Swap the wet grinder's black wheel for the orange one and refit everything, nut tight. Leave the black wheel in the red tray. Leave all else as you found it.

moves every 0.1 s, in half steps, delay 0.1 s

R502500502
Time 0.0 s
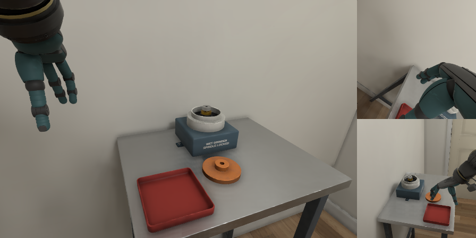C523 R458525315500600500478500598081t513490603i518589604m503590605e539482261

B503496504
B512486512
B522475523
B530466531
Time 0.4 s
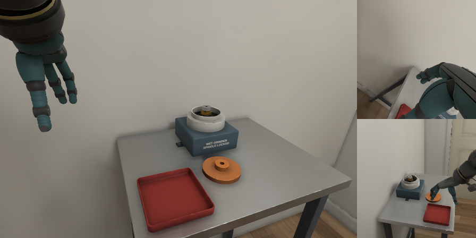C523 R459525316500600500476500597081t513490603i518589604m503590605e541482263

B533462534
B531465532
B524473525
B513485514
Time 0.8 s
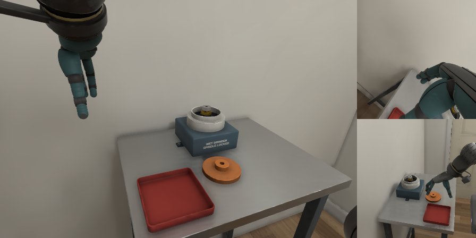C523 R465525325500600500467500594081t513490603i518589604m503590605e551482279

hold
hold
hold
hold
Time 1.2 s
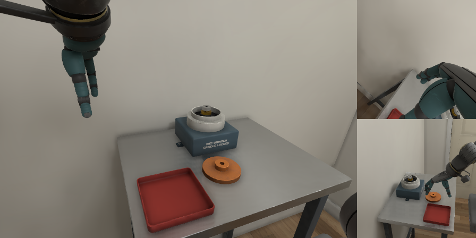C523 R464525325500600500466500594081t513490603i518589604m503590605e553482283

hold
R502500502
Re500490500
Re500480500
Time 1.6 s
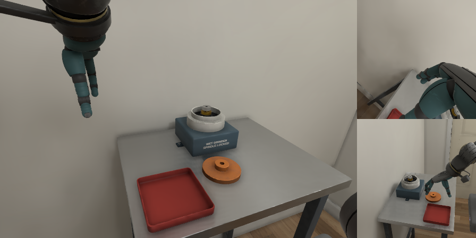C523 R465525325500600500466500594081t513490603i518589604m503590605e553482283

R502500502e500468500
Re500460500
Re498454500
Re498452500
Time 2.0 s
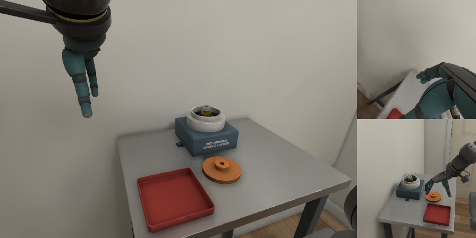C523 R465525325500600500466500594081t513490603i518589604m503590605e553478283

Re496452500
Re496456502
R500498502e496464502
Re498474502
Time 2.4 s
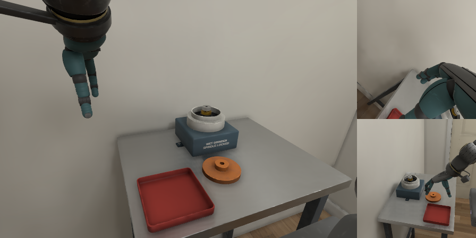C523 R465525325500600500466500594081t513490603i518589604m503590605e552471283

hold
R502498502
hold
hold
hold
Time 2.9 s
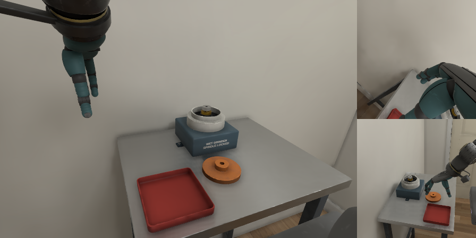C523 R465525325500600500466500594081t513490603i518589604m503590605e552467283

Rt500499500i500502500
Rt500494498i500507497m500504498
Rt500487493i500514492m500511494
Rt499483489i500519487m500517489
Rt499485488i500517487m500516489
Ri500509491m500511491
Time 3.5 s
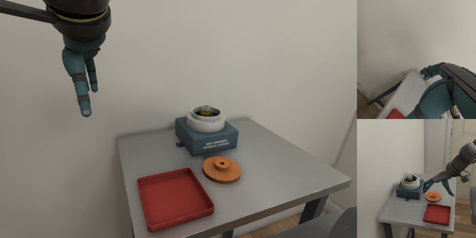C523 R465525325500600500466500594081t512478598i518601599m503599600e552467283

hold
Rt501498498
hold
R512504516500502500500i500499501m500500501
R528510540500508500500t501500501
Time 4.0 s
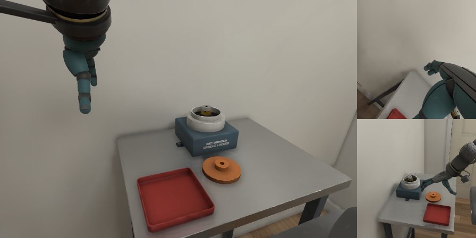C523 R465525325500600500466500594081t512469589i518610590m503610591e552467283

R547520568502512500500
R563526593502518500500m500499500
R575532609502520502500
R581532615502522502500
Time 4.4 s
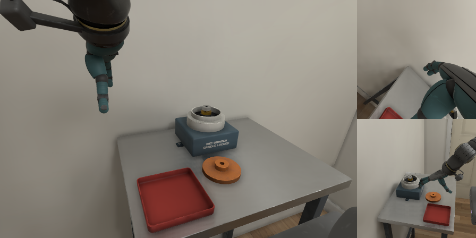C523 R470528334500600501471499596081t513469590i518609591m503610592e554467283

R583532617502522500500
R583532617502522500500
R581534617502522500500
R581534617502522500500
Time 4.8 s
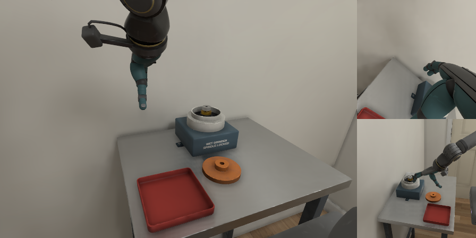C523 R482532350500600501481499598081t513469590i518609591m503609592e555467285

R581534617502522500500
R583534617502522500500
R583534617502522500500
R583534617504522500500
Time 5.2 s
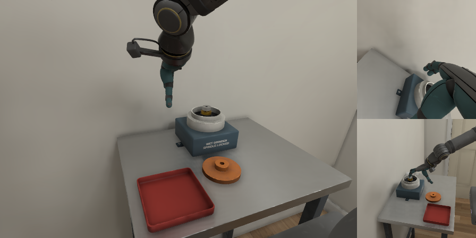C523 R496539370500600502495498600081t513469590i518609591m503609592e552468289

R581534617504524500500
R581534617504524500500
R581534617502522500500
R583534617502522500500
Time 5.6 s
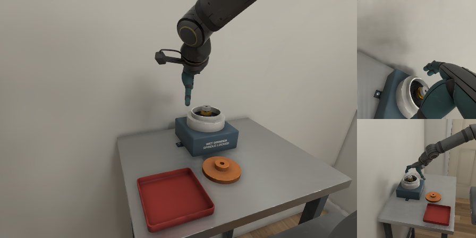C523 R509544389500600503508497600081t513469590i518609591m503609592e546470297

R577532609502520500500
R567526595504518500500
R549520568504514500500
R530510540
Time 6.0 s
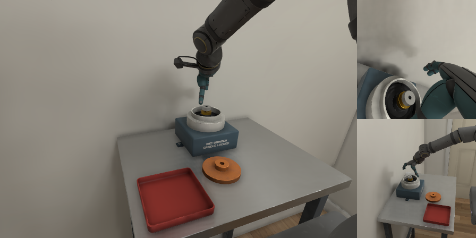C523 R521549405501600504518496598081t513469590i518609591m503609592e542476309

hold
R504500506
hold
hold
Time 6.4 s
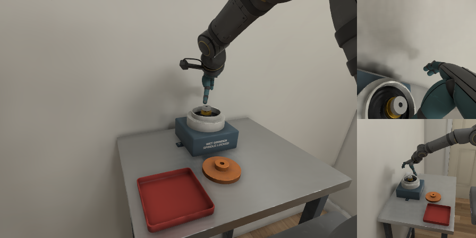C523 R526551411501600505523495597081t513469590i518609591m503609592e541478312

R500520498
R498540496
R496560496
R496566496
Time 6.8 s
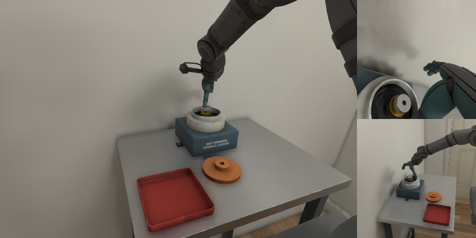C523 R526553411501600505523495597081t513469590i518609591m503609592e541478312

R498564496
R500554498
R500536500
hold
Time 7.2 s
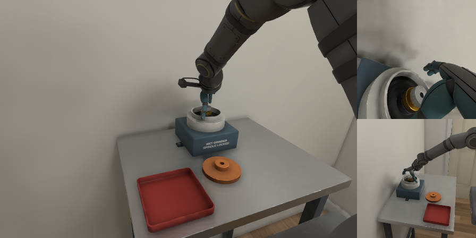C523 R525564411501600505523495597081t513469590i518609591m503609592e537481315

hold
Rt498500500
Rt497501500
hold
R502500500t501505504i500494505m500495505
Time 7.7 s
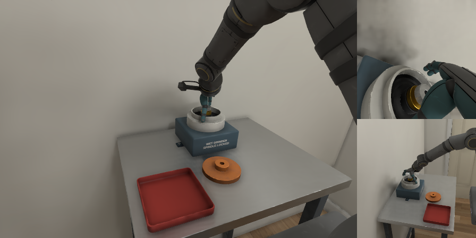C523 R525566411501600505523495597081t512469590i518609591m503609592e537482315

Rt502510507i500489508m500489508
Rt501511508i500488509m500488509
Rt500510506i500488508m500487508
Rt500503503i500488507m500488506
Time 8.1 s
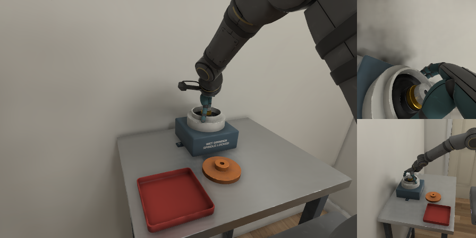C523 R525566410501600505523495597081t512476595i518599599m503599600e537482315

Rt500496496i500497501m500494502
Rt500500499i500494502m500500499
Rt500508503i499492502m500501498
Rt500506503i500496501m500503498
